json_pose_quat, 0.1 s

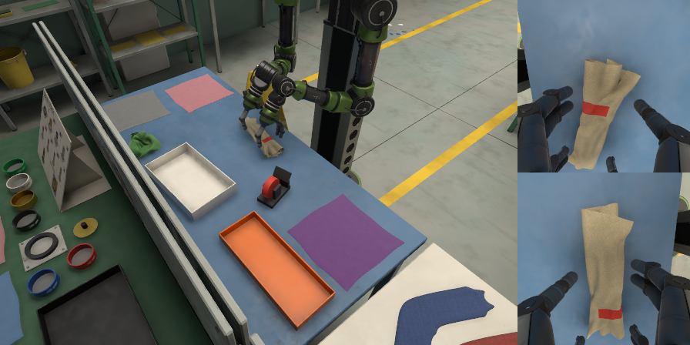R 401 -46 53, 0 -1 -100, -100 7 0, 75, tips 0 -46 145, 12 46 146, -12 46 146. L 417 87 58, 0 0 -100, 100 3 0, 87, tips 0 52 146, 12 -51 147, -12 -51 147. Base. Camera 1062 915 944, -40 -57 -72, -80 60 -3
{"right": {"position": [0.401, -0.046, 0.053], "rotation": [0.002, 0.680, -0.733, 0.002], "gripper": 0.075, "thumb": [0.000, -0.046, 0.145], "index": [0.012, 0.046, 0.146], "middle": [-0.012, 0.046, 0.146]}, "left": {"position": [0.417, 0.087, 0.058], "rotation": [0.000, -0.697, -0.717, 0.002], "gripper": 0.087, "thumb": [0.000, 0.052, 0.146], "index": [0.012, -0.051, 0.147], "middle": [-0.012, -0.051, 0.147]}, "base": [0.000, 0.000, 0.000]}

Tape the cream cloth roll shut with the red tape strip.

{"right": {"position": [0.400, -0.045, 0.037], "gripper": 0.074, "middle": [-0.012, 0.045, 0.146]}, "left": {"position": [0.419, 0.084, 0.039], "rotation": [0.000, -0.704, -0.710, 0.002], "thumb": [0.000, 0.053, 0.146]}}
